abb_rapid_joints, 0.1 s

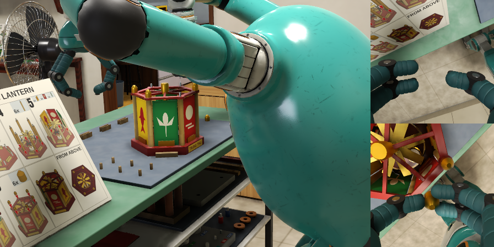R joints 129 58 -69 125 118 -96 -128, 341 -81 214, -4 -6 -100, -70 -71 7, 8, tips 0 -16 130, 12 7 131, -12 10 131. L joints 131 116 -75 129 -60 104 -73, 326 357 249, 0 1 -100, -48 -88 -1, 29, tips 0 24 130, 12 -23 131, -12 -23 131. Torso joints 384. Base. Camera -325 1108 445, 48 -84 -26, -87 -49 -4
T_ROB_R: MoveAbsJ [128.8,58.3,-68.7,124.6,117.7,-95.8,-128.3], vmax, fine, tool0;
T_ROB_R: g_MoveTo 7.6;
T_ROB_R: Set_thumb [0.0,-16.1,129.8];
T_ROB_R: Set_index [11.5,6.9,131.3];
T_ROB_R: Set_middle [-11.5,10.3,130.7];
T_ROB_L: MoveAbsJ [130.8,115.5,-75.4,129.4,-60.3,103.6,-72.8], vmax, fine, tool0;
T_ROB_L: g_MoveTo 29.3;
T_ROB_L: Set_thumb [0.0,23.6,129.7];
T_ROB_L: Set_index [11.5,-22.9,131.1];
T_ROB_L: Set_middle [-11.5,-22.8,130.8];
Set_torso [384.2];
Set_base [0.0,0.0,0.0];

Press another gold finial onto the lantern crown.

T_ROB_R: MoveAbsJ [129.0,51.9,-69.4,121.4,115.7,-94.9,-130.5], vmax, fine, tool0;
T_ROB_R: g_MoveTo 0.0;
T_ROB_R: Set_thumb [0.0,-13.8,128.8];
T_ROB_R: Set_index [11.5,4.2,129.9];
T_ROB_R: Set_middle [-11.5,8.3,129.7];
T_ROB_L: MoveAbsJ [131.0,115.5,-75.2,129.4,-60.1,103.8,-72.6], vmax, fine, tool0;
T_ROB_L: Set_thumb [0.0,24.2,129.7];
T_ROB_L: Set_index [11.5,-23.4,131.0];
T_ROB_L: Set_middle [-11.5,-23.4,130.7];
Set_torso [383.2];
